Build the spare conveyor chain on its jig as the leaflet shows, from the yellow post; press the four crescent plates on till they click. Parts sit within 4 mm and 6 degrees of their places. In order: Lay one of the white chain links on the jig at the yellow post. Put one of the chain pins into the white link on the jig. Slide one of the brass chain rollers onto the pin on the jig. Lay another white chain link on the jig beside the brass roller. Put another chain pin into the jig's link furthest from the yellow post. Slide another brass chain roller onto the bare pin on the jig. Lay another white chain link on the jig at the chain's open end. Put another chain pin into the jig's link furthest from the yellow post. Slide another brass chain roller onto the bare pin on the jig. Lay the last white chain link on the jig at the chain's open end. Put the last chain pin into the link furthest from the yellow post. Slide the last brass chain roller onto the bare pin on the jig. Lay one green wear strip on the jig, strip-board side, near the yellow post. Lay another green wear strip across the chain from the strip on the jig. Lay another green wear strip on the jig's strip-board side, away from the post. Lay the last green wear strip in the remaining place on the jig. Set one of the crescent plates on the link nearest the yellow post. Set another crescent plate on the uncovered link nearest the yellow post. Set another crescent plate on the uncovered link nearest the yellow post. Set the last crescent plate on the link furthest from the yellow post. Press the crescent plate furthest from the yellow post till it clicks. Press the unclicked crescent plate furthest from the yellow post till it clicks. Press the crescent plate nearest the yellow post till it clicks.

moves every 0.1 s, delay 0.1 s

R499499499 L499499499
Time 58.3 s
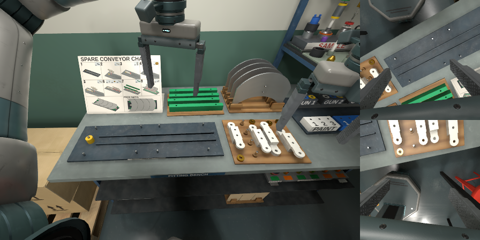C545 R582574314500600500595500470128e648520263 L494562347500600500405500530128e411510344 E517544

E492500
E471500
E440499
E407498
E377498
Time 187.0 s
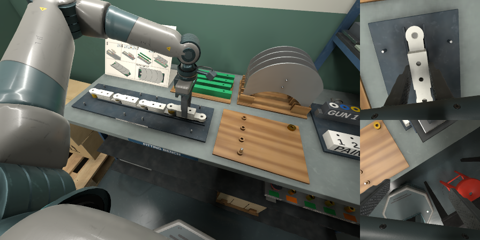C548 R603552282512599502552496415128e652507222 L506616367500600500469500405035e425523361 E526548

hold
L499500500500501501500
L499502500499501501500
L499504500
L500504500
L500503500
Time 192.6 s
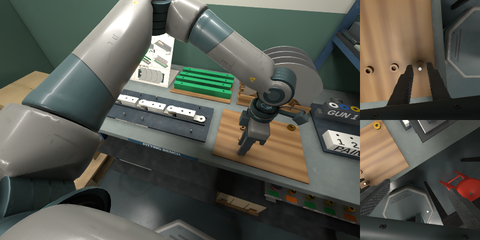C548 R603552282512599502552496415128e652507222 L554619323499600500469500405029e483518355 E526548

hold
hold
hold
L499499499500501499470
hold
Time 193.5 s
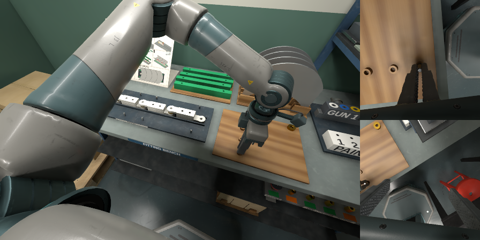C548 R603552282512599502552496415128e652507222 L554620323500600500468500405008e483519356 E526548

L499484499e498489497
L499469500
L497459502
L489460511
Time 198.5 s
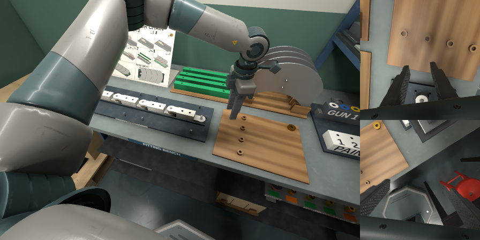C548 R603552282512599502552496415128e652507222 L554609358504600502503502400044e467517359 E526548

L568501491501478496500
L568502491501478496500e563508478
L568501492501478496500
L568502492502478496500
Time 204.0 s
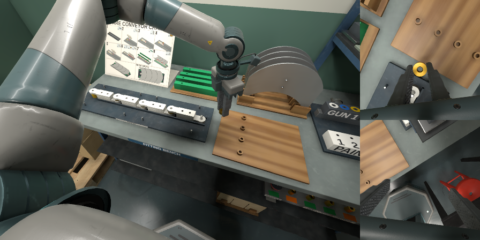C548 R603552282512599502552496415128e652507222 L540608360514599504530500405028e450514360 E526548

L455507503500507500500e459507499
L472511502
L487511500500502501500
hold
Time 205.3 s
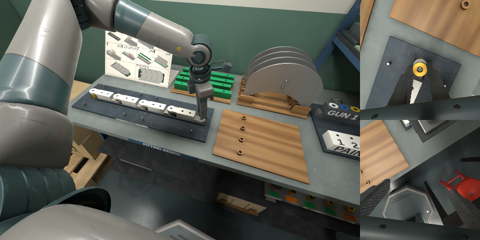C548 R603552282512599502552496415128e652507222 L523613362514599503520500402028e433517361 E526548

L499506499
L499506499
L500506500
L500506500
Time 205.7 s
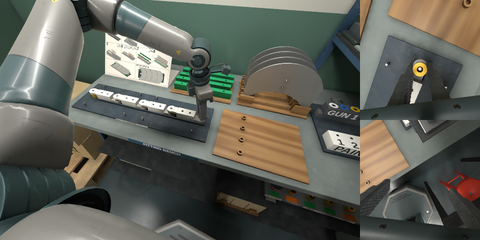C548 R603552282512599502552496415128e652507222 L522616362514599503520500402028e433519361 E526548

L500507499
L499507499
L499505499
hold
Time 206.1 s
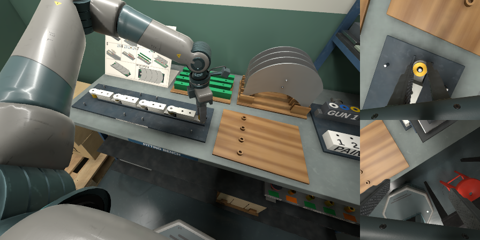C548 R603552282512599502552496415128e652507222 L523618362514599503520500402028e434520362 E526548

hold
L499500499
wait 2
R498500503502501500460 L499500499500500500511
R496502508504503500460 L499499499
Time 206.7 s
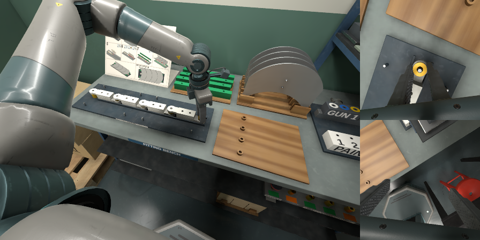C548 R603552282512599502552496415128e652507222 L522619362514599503520500402028e434521362 E526548

R494504517507507499460 L500493500
R491506527510510497460 L499485500
R490507537511513494460 L499472499
R489507543511514491485 L495461496500500501500e496479492
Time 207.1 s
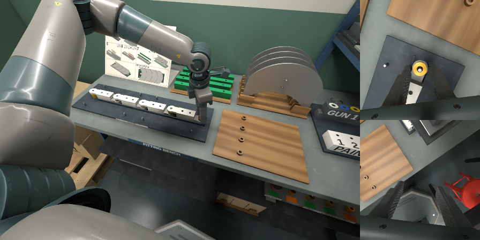C548 R602553287513599508547501412055e652506224 L522618362514599503520500402039e434520362 E526548

R491506542508514488500 L486454487501500507500e499467488
R493503536506512487500e475478543 L474453478502499512500e504461484
R495500526503509488500e477479533 L464452472503497517500e505457482
R497499516502505491500e481481521 L457451472504495518500e502457480
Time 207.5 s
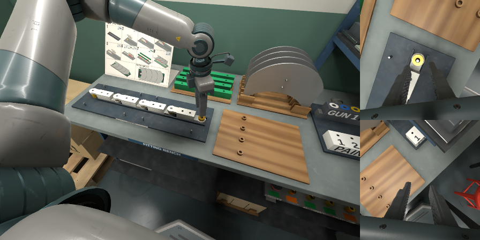C548 R599556301527595514532505406040e645501237 L519604358508600504521502402039e433510358 E526548

Re489489511 L453450474504493518500e497458478
L451450477504491516500e492461476
R500499500 L451449479504489514500
R500499499500500500500 L451449480504488512500
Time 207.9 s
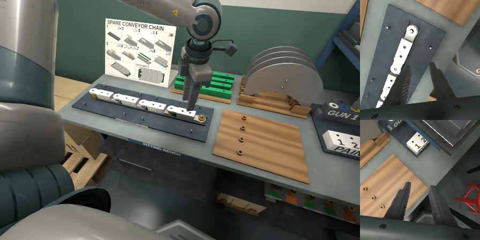C548 R598556305535592514528504404040e641495242 L504588350488599509526512404039e431496350 E526548

L451449480504487510500
R499499499 L451449480504486508500e471473470
L452450479504485506500e465476468
L452451477503484503500e460480467
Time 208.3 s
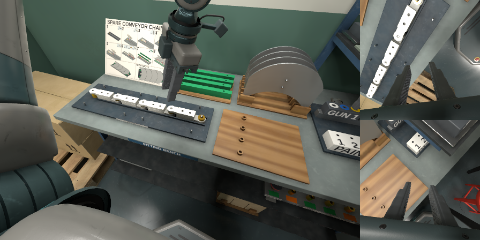C548 R598556305535593514528504404040e641495242 L488571344476596511538520410039e422486341 E526548

L453452475503483501500
L453454474502482498500
L456459473501483496500
L460464474500485494500
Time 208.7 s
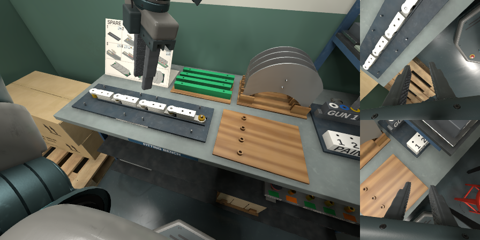C548 R598556305535593514528504404040e641496243 L473555336472596510554524419039e407480329 E526548

L469473479499488494500e461517486
L479481485499491496500e473516494
L489490491499495498500e487512500
hold
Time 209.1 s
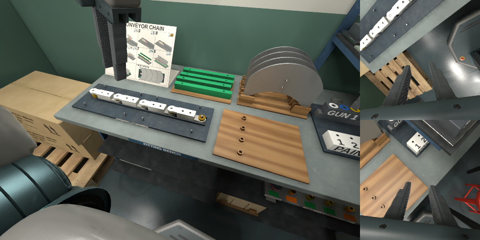C548 R598556305535592514528504404040e641496243 L462545329478597506567519428039e392484323 E526548

hold
hold
hold
hold
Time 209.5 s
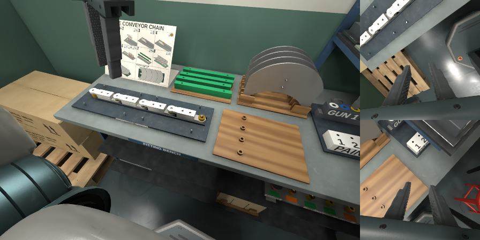C548 R598555305535593514528504404040e641495243 L460543328479598505568519429039e390485322 E526548

hold
hold
R501500498
L501499498
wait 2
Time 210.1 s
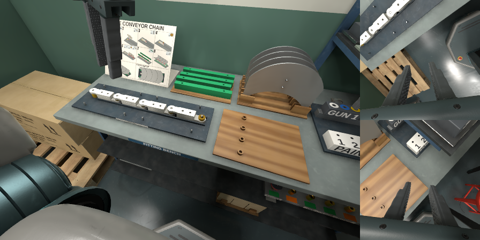C548 R599556305535592514528504404040e641496242 L461543328478598505568519429039e391485322 E526548

R500499499 L500500499
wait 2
B501501503
B503503513
B506506528
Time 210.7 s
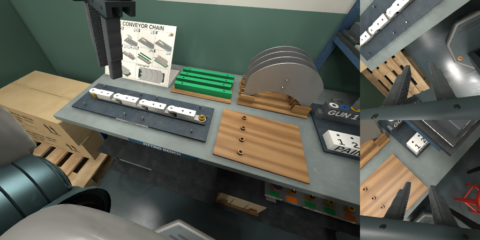C548 R599555305535593514528504404040e641496242 L461543328478597505568519429039e391485322 E526548

B508510543
B511513555
B513516564
B514517572
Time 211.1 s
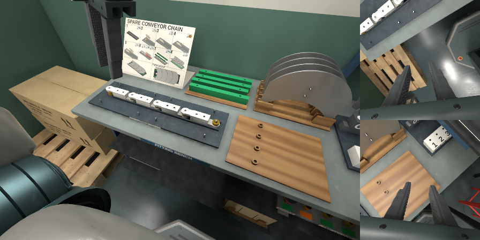C548 R599556305535593514528504404040e641496243 L461543328478597505568519429039e390485323 E526548

L499499499 B514518576
B514518576
B514518573
B513517568
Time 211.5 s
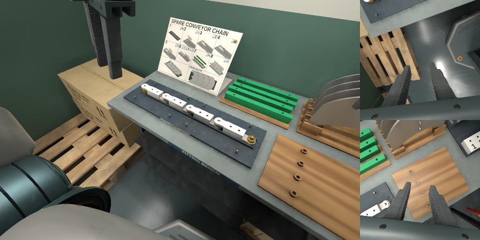C548 R599556305535593514528504404040e641496242 L461543328478598505568519429039e390485322 E526548

B512514560
B510511549
B507508535
B504505520
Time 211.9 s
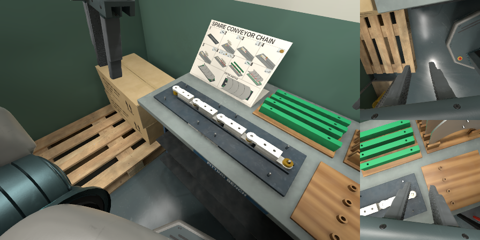C548 R599555305535592514528503404040e641495242 L461544328479598505568518429039e391485322 E526548

hold
hold
hold
hold
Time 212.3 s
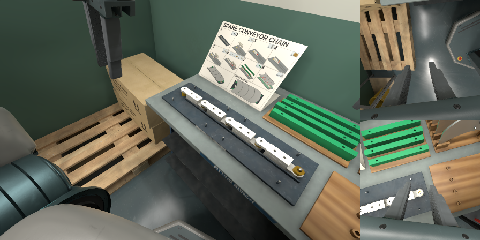C548 R599555305535592514528504404040e641496242 L461543328479598505568519429039e391485322 E526548

hold
hold
hold
hold
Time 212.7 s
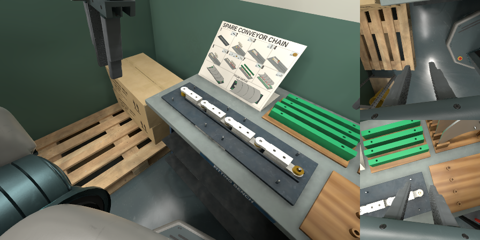C548 R599555305535592514528504404040e641496242 L461543328478598505568519429039e391485322 E526548

R502504504500502502500
R504511511501505505500
R508525523501510511500
R513536534502516516500
R516546543504522522500
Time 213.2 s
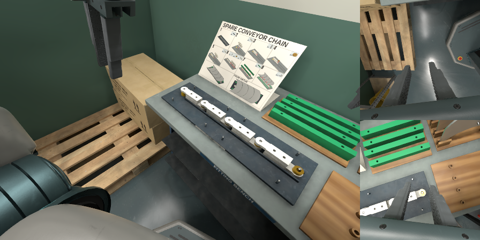C548 R600559309531594513524506403040e642499244 L461543328479598505568519429039e391485322 E526548

R518551548505526525500e518545508
R518552550506529526500
R518551550507530526500
R517549550508531526500
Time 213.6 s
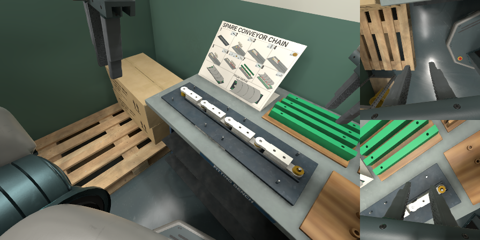C548 R605575324508599511493511401040e648513247 L461543328478598505568519429039e390485322 E526548

R517549550508531526500
R517549549509531526500
R518550547509531525500e510547500
R518548541508529522500e508542498
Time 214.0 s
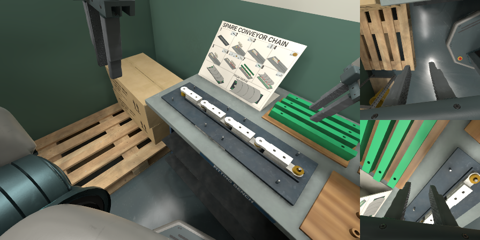C548 R611592341484597520456511411040e652529248 L461543328479598505568519429039e390485322 E526548

R517544533507526520500e506537498
R513535523505520515500e505530495
R509525515504514511500
R505513508
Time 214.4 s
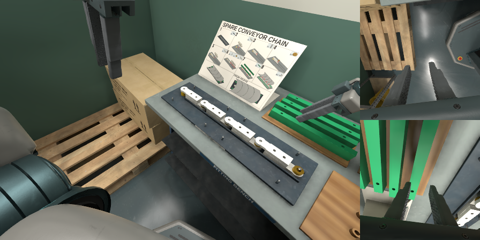C548 R616608353469589533429502430040e655542247 L460543328478598505568519429039e390485322 E526548

hold
hold
R499499499501501500500
hold
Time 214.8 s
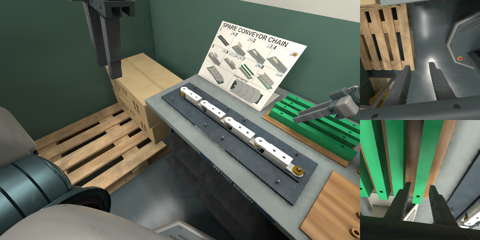C548 R618612355467587537425500434040e655545247 L460543328478598505568519429039e390485322 E526548

R500499499
hold
R500501499
R499506499
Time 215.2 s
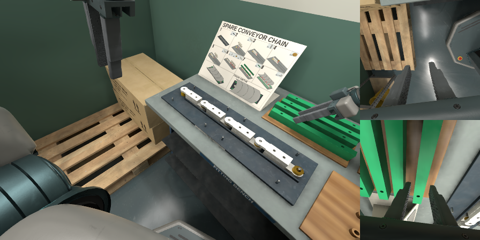C548 R618612355467587538424500435040e655545246 L461543328478598505568519429039e390485322 E526548

R499513499
R500520499
R500522499
R500520499
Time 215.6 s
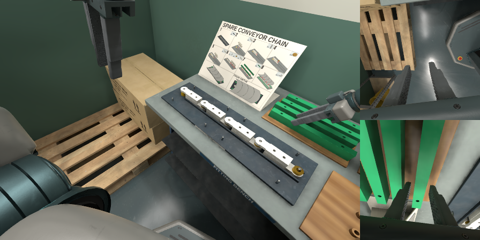C548 R618616355467587538424500435040e656547246 L461543328478598505568519429039e390485322 E526548

R499514499
hold
hold
hold
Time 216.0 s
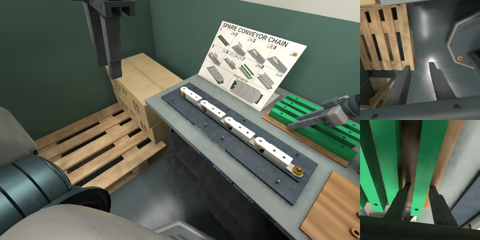C548 R618621355467587538424500435040e655550247 L461543328478598505568519429039e390485322 E526548

hold
R500499499
R500499499500500500460
hold
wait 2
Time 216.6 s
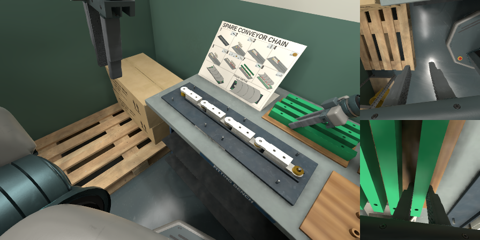C548 R618621355467587538424500435025e655550247 L461543328478598505568519429039e390485322 E526548

R499498499
R499493499
R496486498500499500500
R487475496500496499500
R474468495500492498500
R460463502501490498500
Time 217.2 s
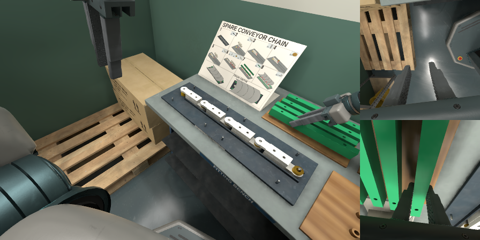C548 R615617354467587537426500433025e655549246 L460543328478597505568519429039e390485322 E526548

R451464513501491498500e487480527
R446470525501493499500e480481540
R445477533
R444483538500498501500
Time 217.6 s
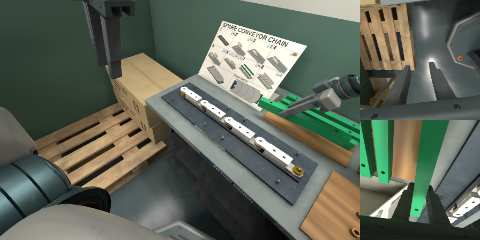C548 R600606359465587535433502426025e652542254 L461543328478597505568519429039e390485322 E526548

R444487540
R444490540
R444491540500501501500
R443492539
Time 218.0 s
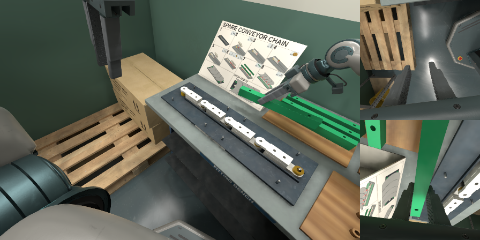C548 R581602373463587534434501425025e642539270 L460543327478597505568519429039e390485322 E526548

R443493538500501500500e456494546
R443494538501501499500e452493546
R444494538501502498500
R444496538501503498500
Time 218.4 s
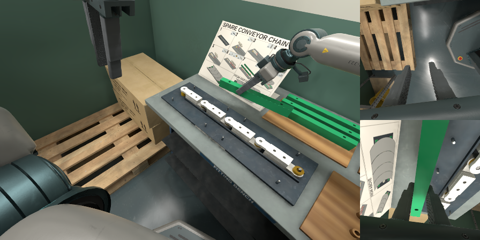C548 R562601386464587534433501426025e628538286 L460543327478597505568519429039e391485322 E526548

R444498538501504499500
R445502538501505499500
R447506536501506500500
R453510531501506501500
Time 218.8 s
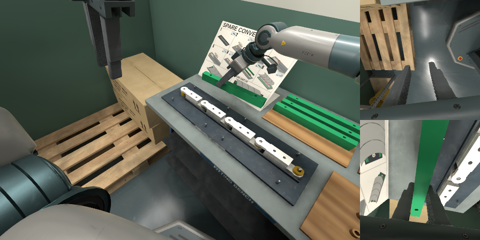C548 R543601400466587536430502429025e610537299 L460543327478598505568519429039e391485322 E526548

R460513525500506501500
R471519517500505501500
R480523511499504501500
R490523505
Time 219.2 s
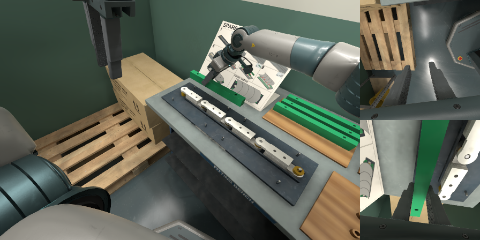C548 R530606408468587538425501434025e594541307 L461543327478598505568519429039e391485322 E526548

R496520501
R500512499
hold
R501500498
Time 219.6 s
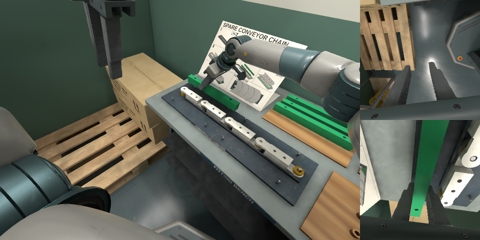C548 R528613409467587538424500435025e590546309 L461543327478598505568519429039e391485322 E526548

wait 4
R501497498
hold
hold
R501499497
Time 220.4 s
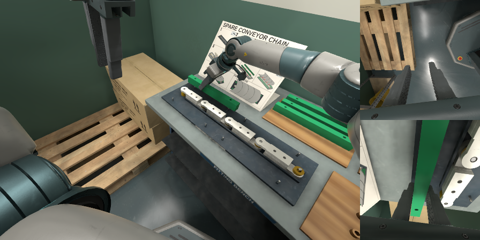C548 R528613409468587538424500435025e590546309 L461543327478598505568519429039e391485322 E526548

R501501496
R502503496
R502504496
R501505497
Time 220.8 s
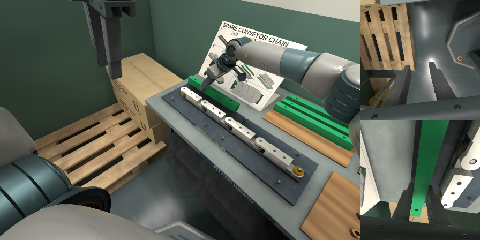C548 R528614409468587538424500435025e591546309 L461543327478598505568519429039e391485322 E526548

R500505498
R500505499
R500505499
R501505498
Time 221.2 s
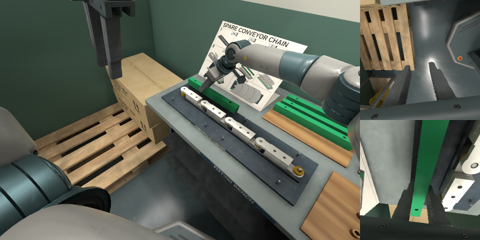C548 R528617409467587538424500435025e591547309 L461543327478598505568519429039e391485322 E526548

R501505498
R501505498
R501506498
hold
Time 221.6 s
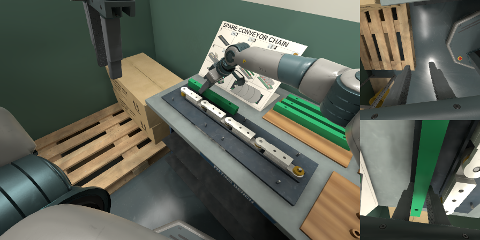C548 R528619409467587538424500435025e591549309 L461543327479598505568519429039e391485322 E526548

R501502498
hold
hold
hold
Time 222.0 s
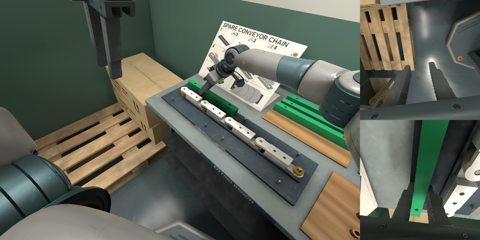C548 R528620409467587538424500435025e591550309 L461543327479598505568519429039e391485322 E526548

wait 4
R500499498500500500515
hold
hold
hold
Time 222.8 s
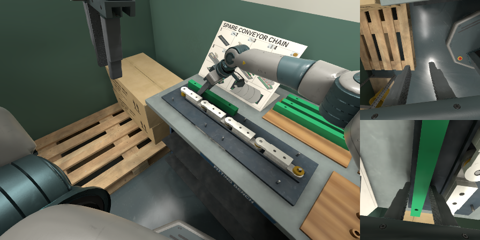C548 R528620409467587538424500435040e591550309 L461543327478598505568519429039e391485322 E526548

R500495499
R500488499
R503476497501501498500
R508463495502502495500
R519455489505502490500
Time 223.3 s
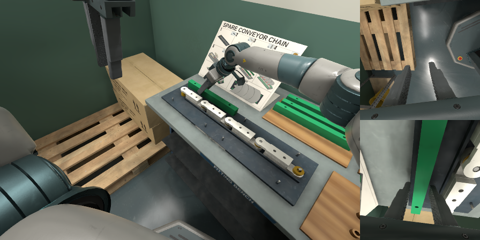C548 R528617409468587538424500435040e591548309 L461543327478598505568519429039e391485322 E526548

R536455480510503483500
R554462470513504478500
R567471461513503480500
R574481456509501484500
